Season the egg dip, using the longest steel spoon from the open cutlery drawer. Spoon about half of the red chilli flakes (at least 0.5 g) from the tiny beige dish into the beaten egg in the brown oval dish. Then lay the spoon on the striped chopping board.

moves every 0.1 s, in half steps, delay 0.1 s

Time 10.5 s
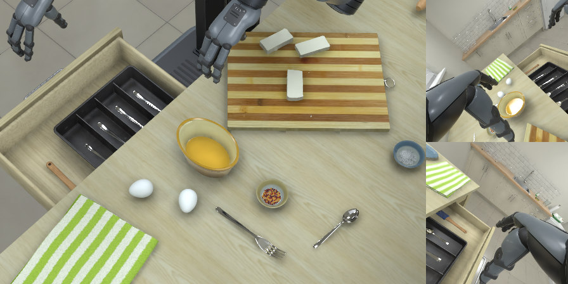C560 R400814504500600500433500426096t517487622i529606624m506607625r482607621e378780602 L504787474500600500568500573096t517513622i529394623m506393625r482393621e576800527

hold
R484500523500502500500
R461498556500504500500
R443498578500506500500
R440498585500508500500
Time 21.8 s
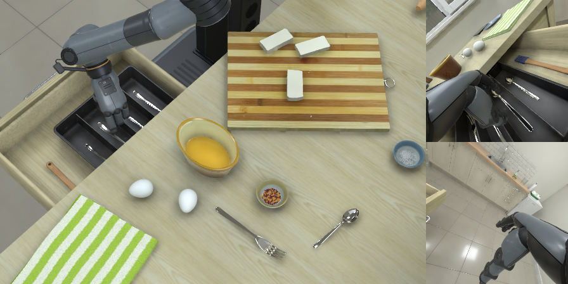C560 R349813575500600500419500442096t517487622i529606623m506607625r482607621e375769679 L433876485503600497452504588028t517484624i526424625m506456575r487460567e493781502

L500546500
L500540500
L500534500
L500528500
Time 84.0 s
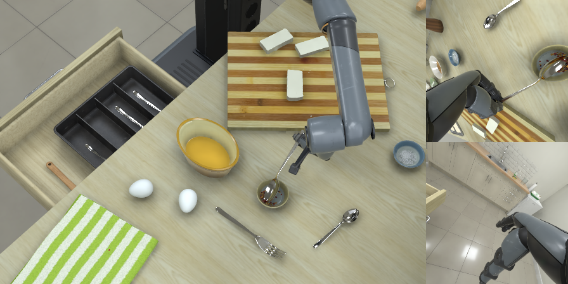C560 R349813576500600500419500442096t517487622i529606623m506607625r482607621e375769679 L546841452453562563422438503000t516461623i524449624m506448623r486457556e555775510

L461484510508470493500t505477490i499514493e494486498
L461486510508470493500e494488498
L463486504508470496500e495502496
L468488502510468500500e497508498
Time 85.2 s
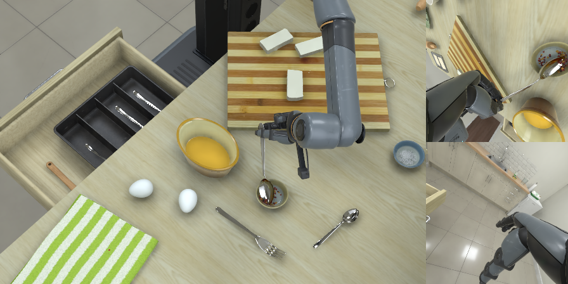C560 R349813575500600500419500442096t517487622i529606623m506607625r482607621e375769679 L525834452418551525445440441000t517461623i524448624m506448623r486457556e558774512

L483500499496472515500
L492506504489476517500
L501516511482484519500
L509522517477490520500
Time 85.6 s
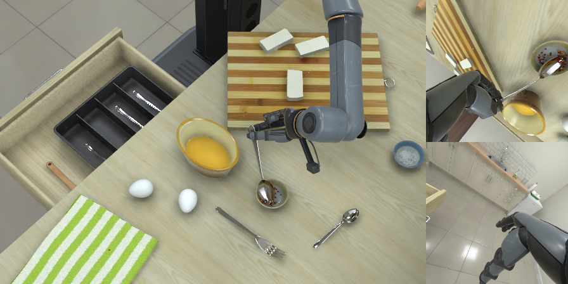C560 R349813575500600500419500442096t517487622i529606623m506607625r482607621e375769679 L521835451409542506465433435000t517461623i524448624m506448623r486457556e565771518

L511528522471492518500
L507532521469492513500
L499536517468492508500
L492534517469490501500
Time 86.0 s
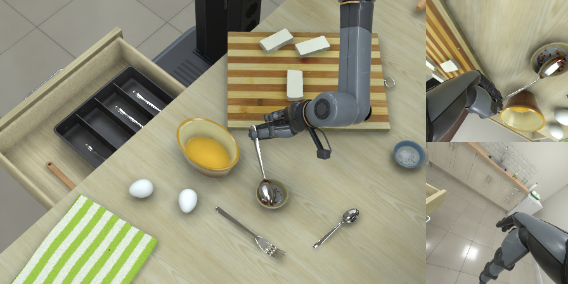C560 R349813575500600500419500442096t517487622i529606623m506607625r482607621e375769679 L523841455405530492478417449000t517461623i524448624m506448623r486457556e572766528

L493514518467492499500
L498490519469496501500e527484552
L499486514482498501500
Lt503478491i499516493m500507497
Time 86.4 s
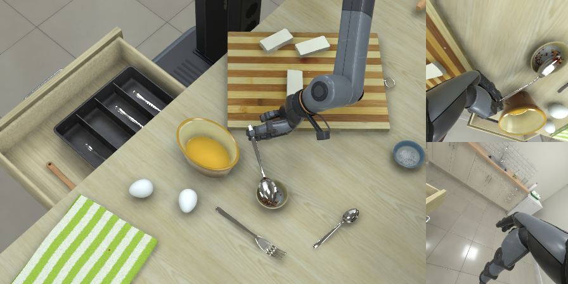C560 R349813575500600500419500442096t517487622i529606623m506607625r482607621e375769679 L521842458405526481481407468000t517460623i524448624m506448623r486457556e577762537

hold
L501502498
hold
hold
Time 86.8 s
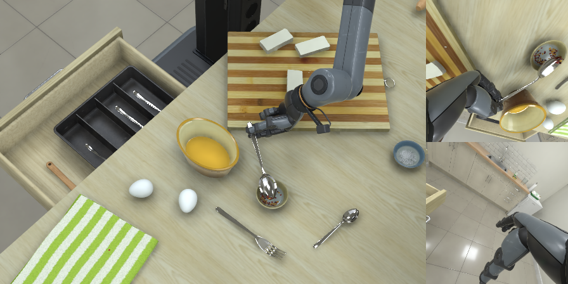C560 R349813575500600500419500442096t517487622i529606623m506607625r482607621e375769679 L521842458406526480481407468000t516461623i524448624m506448623r486457556e577762537

hold
hold
L500480500
L497460500
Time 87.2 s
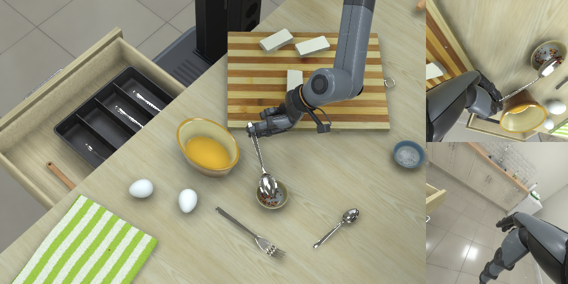C560 R349813575500600500419500442096t517487622i529606623m506607625r482607621e375769679 L521842458406526480481407468000t516461623i524448624m506448623r486457556e578762538

L486446504497496500500
L471444508494490501500
L449458513492482504500
L427474518491476505500
